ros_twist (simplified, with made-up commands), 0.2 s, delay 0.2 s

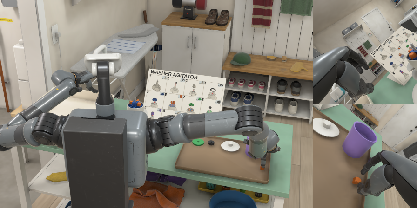R 376 -643 47, 2 -1 -100, 93 -38 2, 66, tips 18 29 124, 26 70 125, 6 153 101, -22 144 97. L 604 143 286, 46 -36 -81, -64 50 -58, 36, tips 17 -20 123, 26 -73 124, 6 -73 124, -15 -73 121. Base. Camera -1219 -272 1161, 88 7 -46, 8 -100 1

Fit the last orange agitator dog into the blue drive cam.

right_twist: {linear: {x: 0.001, y: 0.001, z: -0.018}, angular: {x: 0.00, y: 0.00, z: 0.00}}
right_gripper: {position: 0.066}
right_thumb: {thumb_x: 0.000, thumb_y: 0.000, thumb_z: 0.000}
right_index: {index_x: 0.000, index_y: 0.000, index_z: 0.000}
right_middle: {middle_x: 0.000, middle_y: 0.000, middle_z: 0.000}
right_ring: {ring_x: 0.000, ring_y: 0.000, ring_z: 0.000}
left_twist: {linear: {x: 0.000, y: 0.000, z: 0.000}, angular: {x: 0.00, y: 0.00, z: 0.00}}
left_gripper: {position: 0.036}
left_thumb: {thumb_x: 0.000, thumb_y: 0.000, thumb_z: 0.000}
left_index: {index_x: 0.000, index_y: 0.000, index_z: 0.000}
left_middle: {middle_x: 0.000, middle_y: 0.000, middle_z: 0.000}
left_ring: {ring_x: 0.000, ring_y: 0.000, ring_z: 0.000}
cmd_vel: {linear: {x: 0.000, y: 0.000}, angular: {z: 0.00}}
